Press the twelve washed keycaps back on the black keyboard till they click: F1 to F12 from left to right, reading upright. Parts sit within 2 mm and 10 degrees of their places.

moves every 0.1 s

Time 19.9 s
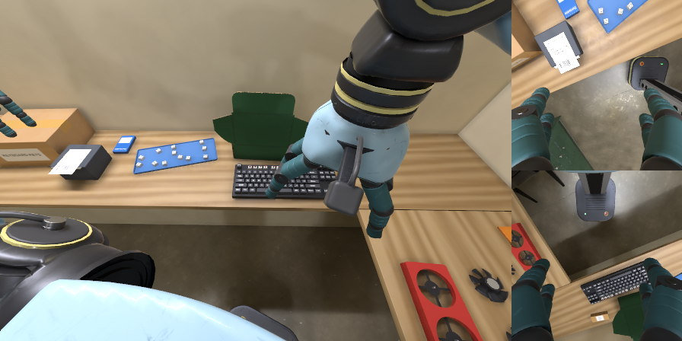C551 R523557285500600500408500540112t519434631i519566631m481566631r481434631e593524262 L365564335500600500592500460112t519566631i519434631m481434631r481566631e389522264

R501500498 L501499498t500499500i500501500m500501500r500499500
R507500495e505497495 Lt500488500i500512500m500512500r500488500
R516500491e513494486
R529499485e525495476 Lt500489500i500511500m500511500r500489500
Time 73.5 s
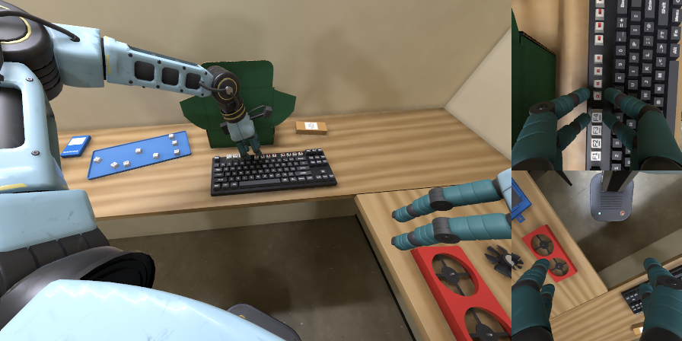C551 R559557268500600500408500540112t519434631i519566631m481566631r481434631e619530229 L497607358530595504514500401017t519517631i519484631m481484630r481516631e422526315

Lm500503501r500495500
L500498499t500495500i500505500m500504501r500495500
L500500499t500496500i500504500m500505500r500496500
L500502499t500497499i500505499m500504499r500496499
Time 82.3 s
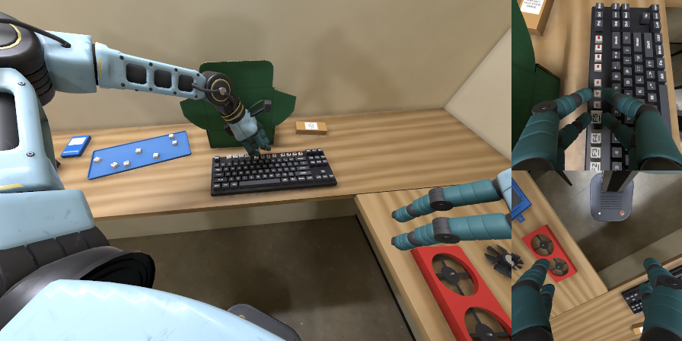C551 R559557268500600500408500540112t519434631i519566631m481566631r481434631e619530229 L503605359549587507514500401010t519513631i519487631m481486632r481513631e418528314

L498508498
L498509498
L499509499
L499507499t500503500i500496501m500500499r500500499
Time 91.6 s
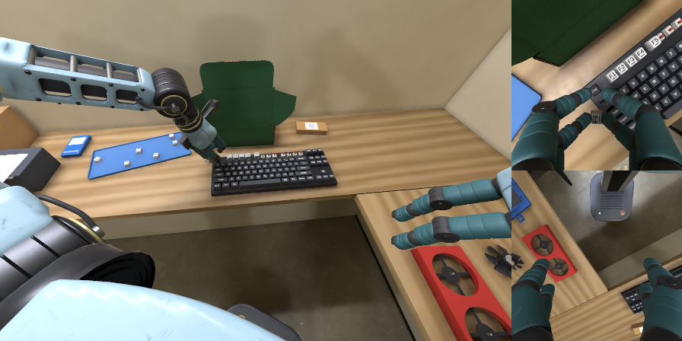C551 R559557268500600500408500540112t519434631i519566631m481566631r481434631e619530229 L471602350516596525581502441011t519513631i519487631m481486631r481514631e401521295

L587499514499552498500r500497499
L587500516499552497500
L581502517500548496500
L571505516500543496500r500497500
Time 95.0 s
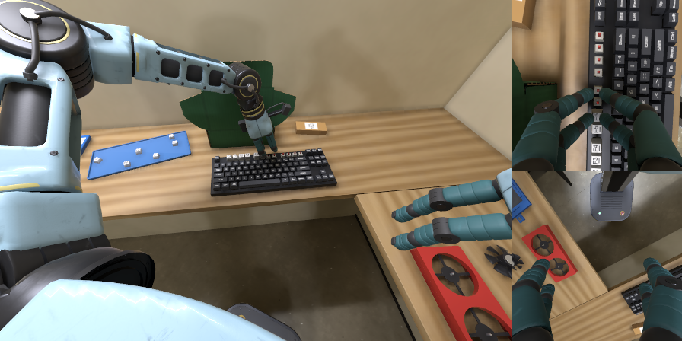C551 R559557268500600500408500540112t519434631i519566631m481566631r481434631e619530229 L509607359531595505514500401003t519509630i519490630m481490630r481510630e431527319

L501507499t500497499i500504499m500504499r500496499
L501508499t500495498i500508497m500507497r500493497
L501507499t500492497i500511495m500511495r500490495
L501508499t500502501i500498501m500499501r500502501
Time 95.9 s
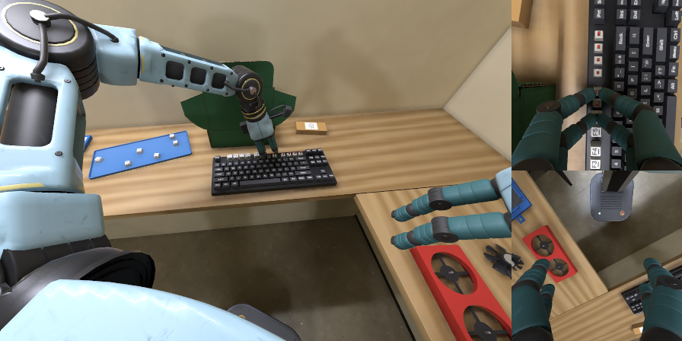C550 R559557269500600500408500540112t519434631i519566631m481566631r481434631e619530230 L509608360530595505514501401002t519509631i519491631m481493630r481507630e432528320

Lm500495503r500505503
Lm500494503
L500503500t500510500i500490500m500483502r500517503
L500494500m500480502r500519503
L494487498m500478502r500522503
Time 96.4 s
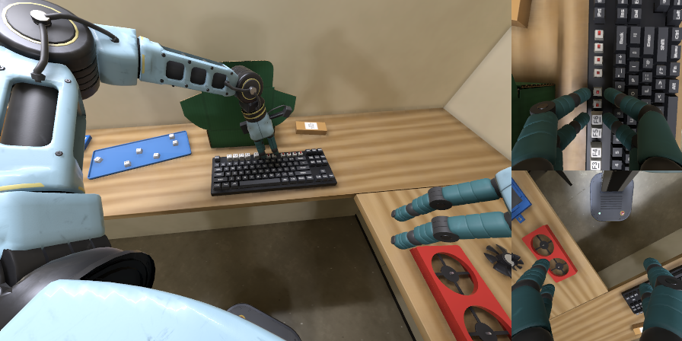C551 R559557269500600500408500540112t519434631i519566631m481566631r481434631e619530230 L509608360530595504514500401018t519518631i519484631m481479632r481519632e432527319

L482482493m500494500r500512501
L463484485500498499500m500503499r500499499
L443490479500497500500m500507499r500494498
L428495476500496500500r500493498
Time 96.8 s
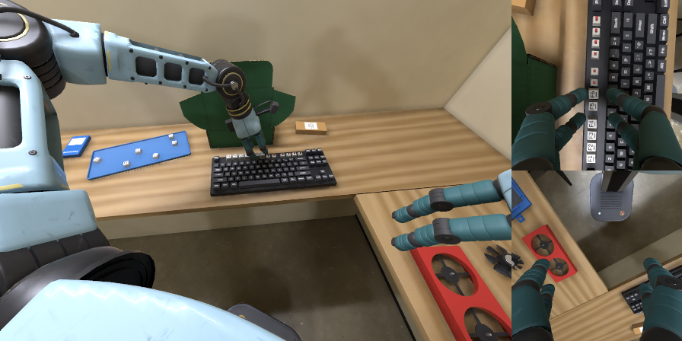C551 R559557268500600500408500540112t519434631i519566631m481566631r481434631e618530229 L498603356531595506516501401022t519519631i519481631m481479631r481522632e422526315

L419498475499496500500r500496499e423527461
L416500475499496500500
L418501476r500499500
L423501477499497501500
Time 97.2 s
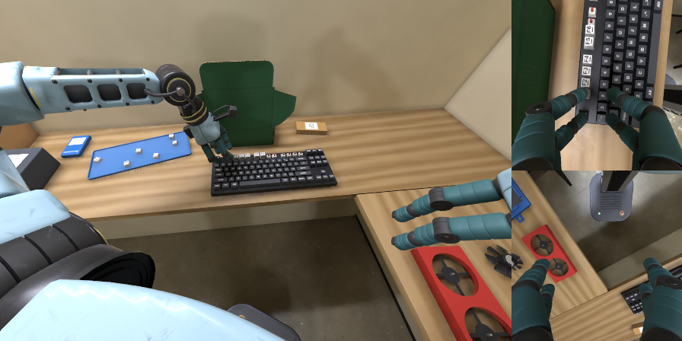C551 R559557268500600500408500540112t519434631i519566631m481566631r481434631e619530229 L473603349532594507520501402022t519519631i519481631m481480631r481520631e398537301

L429502480e459609450
L435502483499498502500e480608454
L438503487499498502500e494585459
L440502491499497502500
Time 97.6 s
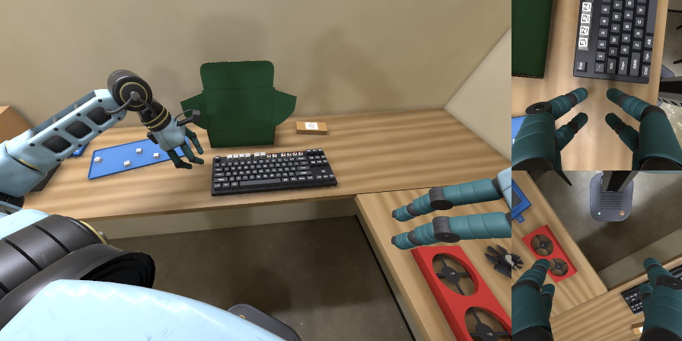C551 R559557268500600500408500540112t519434631i519566631m481566631r481434631e619530229 L456603345533594508521501402022t519519631i519481631m481481631r481519631e388570286

L443502494
L447501496
L451501500499498502500
L457501503
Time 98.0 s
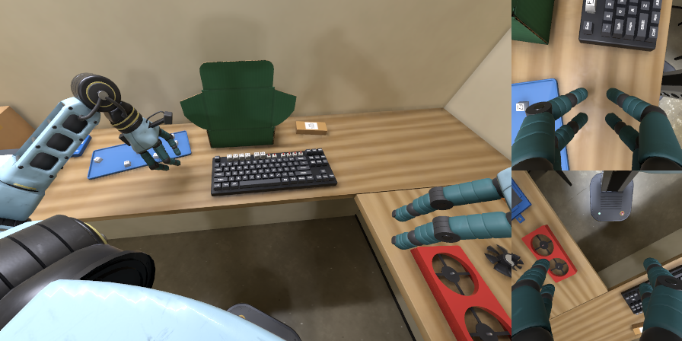C550 R559557268500600500408500540112t519434631i519566631m481566631r481434631e619530230 L440603344532594508523500403022t519519631i519481631m481481631r481519631e389581277

L462500507
L468500511499499502500
L473500514
L478499517
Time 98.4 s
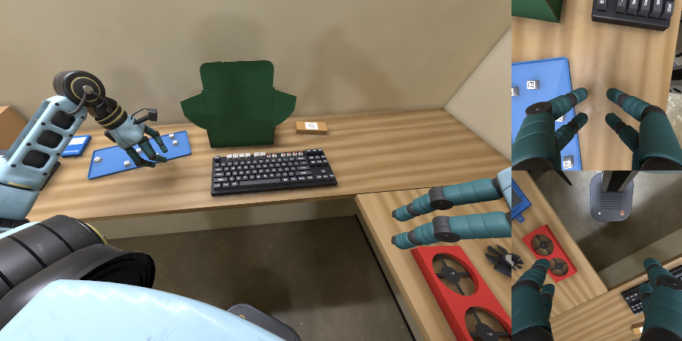C551 R559557268500600500408500540112t519434631i519566631m481566631r481434631e619530230 L429603347531595508524500403022t519519631i519481631m481481631r481519631e389581276

L483499520500499501500
L488499523
L493499526
L499499530
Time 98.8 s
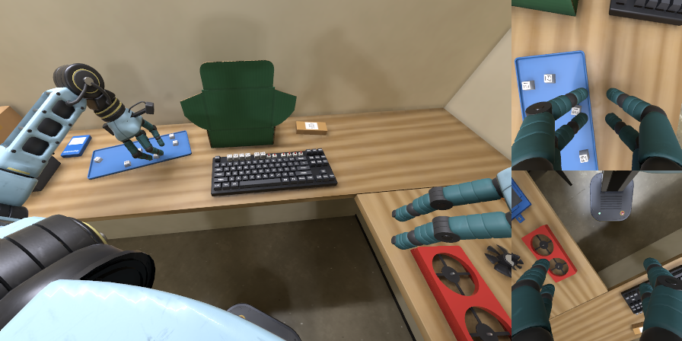C551 R559557268500600500408500540112t519434631i519566631m481566631r481434631e619530230 L424604354531595507525499403022t519519631i519481631m481481631r481519631e388577280

L504499533
L509500536
L513502539
L515505539
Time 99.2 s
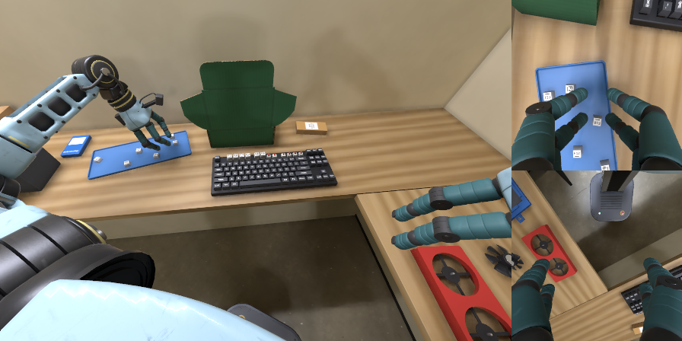C551 R559557268500600500408500540112t519434631i519566631m481566631r481434631e619530229 L427604366531595506524499403022t519519631i519481631m481481631r481519631e388565288

L515509538e519419533
L514513534e525434531
L513517528
L512516520
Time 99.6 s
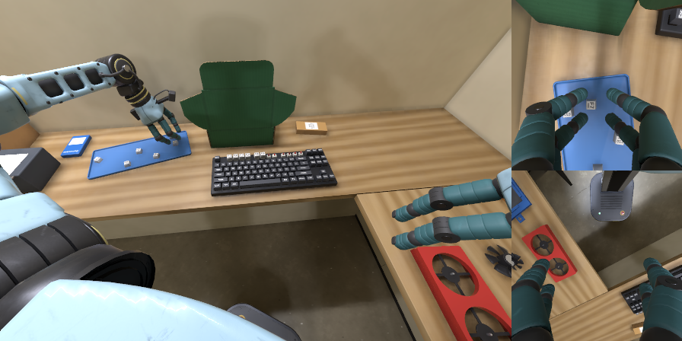C551 R559557268500600500408500540112t519434631i519566631m481566631r481434631e619530229 L431608376530595507525499403022t519519631i519481631m481481631r481519631e394543298

hold
hold
hold
hold
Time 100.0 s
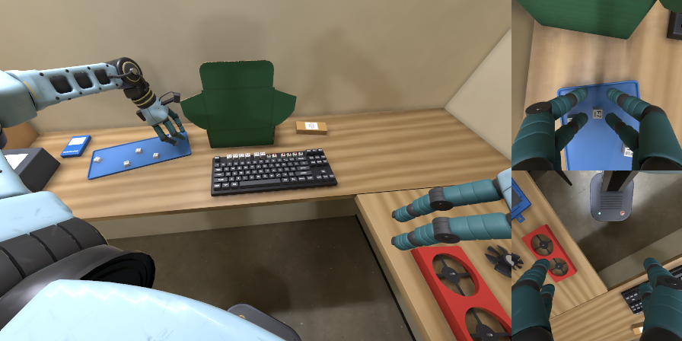C551 R559557268500600500408500540112t519434631i519566631m481566631r481434631e619530229 L432611378530595508525500403022t519519631i519481631m481481631r481519631e397541301

L501500498
hold
L501503498t500498499i500502499m500503499r500497499
L502509498t500496499i500506498m500507498r500494498
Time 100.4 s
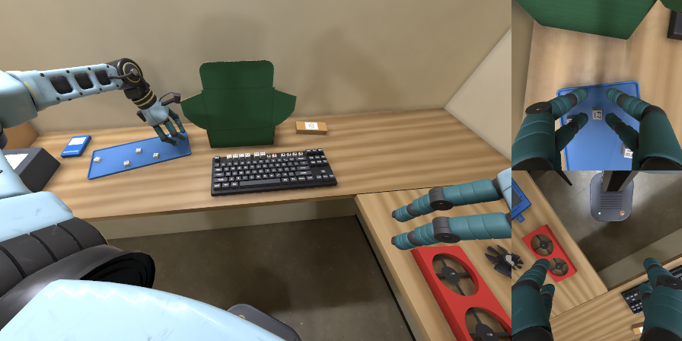C551 R559557268500600500408500540112t519434631i519566631m481566631r481434631e619530229 L432611378530595508525500403020t519518630i519482630m481482631r481518631e397541301

L502512497t500499500i500502500m500502500r500498500
L502511497500499501500t500497500i500505499m500505499r500495499
L501507498t500497501i500502501m500502501r500498501
Li500502501
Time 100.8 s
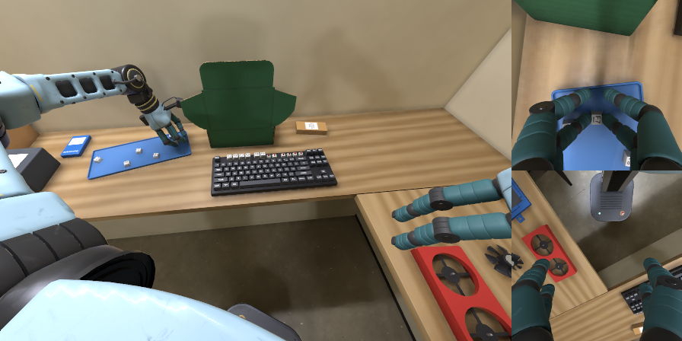C551 R559557268500600500408500540112t519434631i519566631m481566631r481434631e619530229 L433615378530595508526500403013t519515631i519486630m481486630r481514630e398541302

Lt500499500i500501500m500502500r500499500
Lt500499499i500503499m500504499r500496499
L501498498t500497499i500506498m500507498r500493498
L501494498t500496499
L500487498t500497499
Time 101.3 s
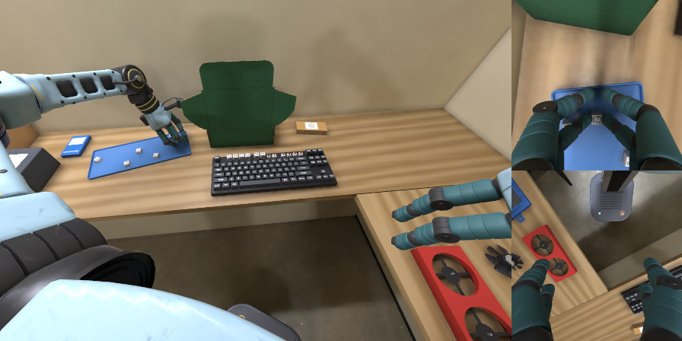C551 R559557268500600500408500540112t519434631i519566631m481566631r481434631e619530229 L433614378529595508526500403005t519512630i519491629m481487631r481514630e398541302

L500479498
L498474495500498499500t500503501i500495502m500500501r500500501
L495472490500494500500
L489475482500487500500
